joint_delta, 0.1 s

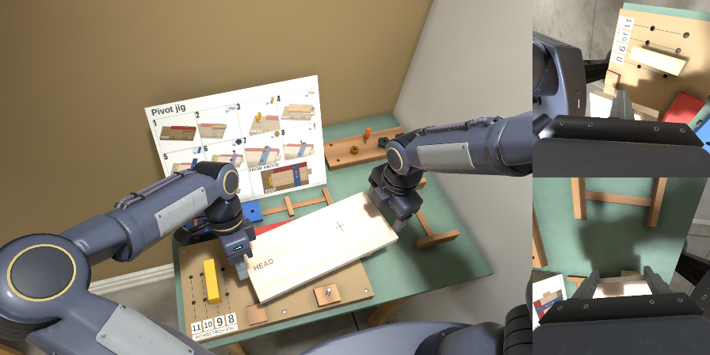R joints -44 35 -39 115 0 39 89, 402 -146 970, 1 -2 -100, -98 -18 0, 81. L joints 34 43 48 107 -39 82 -40, 341 198 973, -47 -5 -88, 86 17 -47, 0. Torso joints 577. Base. Camera 81 177 1673, 57 -10 -82, -23 -97 -4

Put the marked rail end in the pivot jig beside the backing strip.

R431499490541537486602499 L499518502460474535413501 B500500500
